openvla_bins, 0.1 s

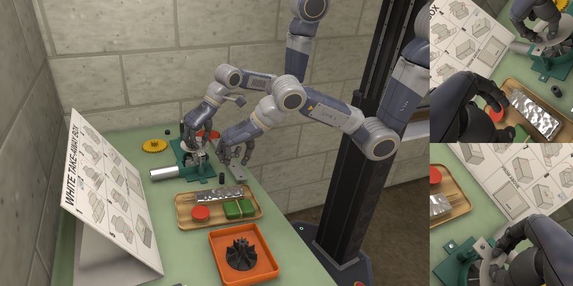R -53 4 955, -6 83 55, -81 29 -51, 14, tips 15 31 124, 22 56 123, 7 65 126, -10 43 56, -22 42 51. L 57 48 801, 0 86 51, 99 8 -13, 28, tips 15 -26 125, 24 -69 126, 6 -69 125, -10 -40 66, -21 -39 60. Base. Camera 601, 1 -86 -51

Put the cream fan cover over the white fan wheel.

128 135 131 127 129 129 1 128 128 128 128 128 128 128 128 128 128 128 128 128 128 128 128 128 128 128 128 128 74 128 128 128 128 128 128 128 128 128 128 128 128 128 128 128 128 128 128
